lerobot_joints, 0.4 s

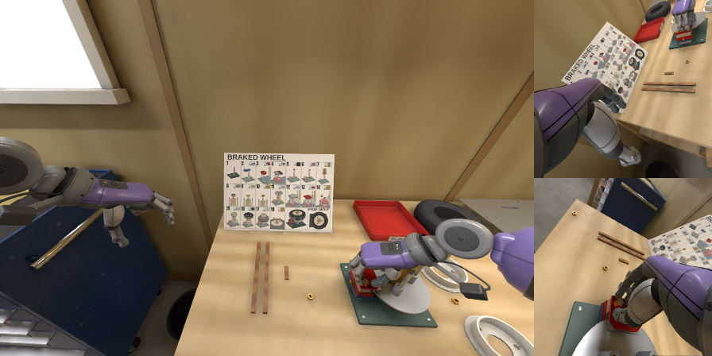R joints 85 78 -84 112 104 -45 -48, 402 -249 913, 0 -1 -100, 35 94 0, 15, tips 15 32 124, 24 62 125, 5 61 125, -10 42 56. L joints 63 81 -32 121 95 -66 -10, 422 270 1067, 0 0 -100, -70 71 0, 75, tips 15 -2 125, 24 -92 126, 7 -92 126, -10 -40 66. Torso joints 466. Base. Head 1 33. Camera 159 2 1374, 84 2 -54, 2 -100 0
{"right_j1.pos": 85.3, "right_j2.pos": 77.5, "right_j3.pos": -83.7, "right_j4.pos": 112.2, "right_j5.pos": 104.3, "right_j6.pos": -45.4, "right_j7.pos": -47.8, "right_grip.pos": 15, "right_thumb_x.pos": 15.1, "right_thumb_y.pos": 32.3, "right_thumb_z.pos": 123.8, "right_index_x.pos": 24.0, "right_index_y.pos": 62.4, "right_index_z.pos": 124.8, "right_middle_x.pos": 5.4, "right_middle_y.pos": 61.4, "right_middle_z.pos": 124.6, "right_ring_x.pos": -9.9, "right_ring_y.pos": 42.3, "right_ring_z.pos": 55.6, "left_j1.pos": 63.3, "left_j2.pos": 80.9, "left_j3.pos": -31.7, "left_j4.pos": 120.8, "left_j5.pos": 95.3, "left_j6.pos": -65.6, "left_j7.pos": -9.7, "left_grip.pos": 78, "left_thumb_x.pos": 15.4, "left_thumb_y.pos": -2.1, "left_thumb_z.pos": 124.5, "left_index_x.pos": 24.2, "left_index_y.pos": -91.7, "left_index_z.pos": 125.7, "left_middle_x.pos": 6.5, "left_middle_y.pos": -91.6, "left_middle_z.pos": 125.6, "left_ring_x.pos": -9.8, "left_ring_y.pos": -40.0, "left_ring_z.pos": 65.7, "t1.pos": 465.9, "forward.pos": 0.0, "left.pos": 0.0, "turn_left.pos": 0.0, "pan.pos": 1.1, "tilt.pos": 32.8}

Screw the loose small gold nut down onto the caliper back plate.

{"right_j1.pos": 89.5, "right_j2.pos": 62.2, "right_j3.pos": -82.3, "right_j4.pos": 93.5, "right_j5.pos": 116.5, "right_j6.pos": -79.6, "right_j7.pos": -95.6, "right_grip.pos": 14, "right_thumb_x.pos": 15.0, "right_thumb_y.pos": 32.5, "right_thumb_z.pos": 123.9, "right_index_x.pos": 24.0, "right_index_y.pos": 60.4, "right_index_z.pos": 124.8, "right_middle_x.pos": 5.4, "right_middle_y.pos": 61.2, "right_middle_z.pos": 124.7, "right_ring_x.pos": -9.9, "right_ring_y.pos": 41.8, "right_ring_z.pos": 55.5, "left_j1.pos": 63.5, "left_j2.pos": 80.9, "left_j3.pos": -31.6, "left_j4.pos": 120.9, "left_j5.pos": 95.4, "left_j6.pos": -65.7, "left_j7.pos": -9.7, "left_grip.pos": 77, "left_thumb_x.pos": 15.4, "left_thumb_y.pos": -2.1, "left_thumb_z.pos": 124.5, "left_index_x.pos": 24.2, "left_index_y.pos": -91.8, "left_index_z.pos": 125.7, "left_middle_x.pos": 6.5, "left_middle_y.pos": -91.8, "left_middle_z.pos": 125.6, "left_ring_x.pos": -9.8, "left_ring_y.pos": -40.1, "left_ring_z.pos": 65.1, "t1.pos": 465.1, "forward.pos": -0.1, "left.pos": -0.1, "turn_left.pos": 0.0, "pan.pos": 1.3, "tilt.pos": 32.7}
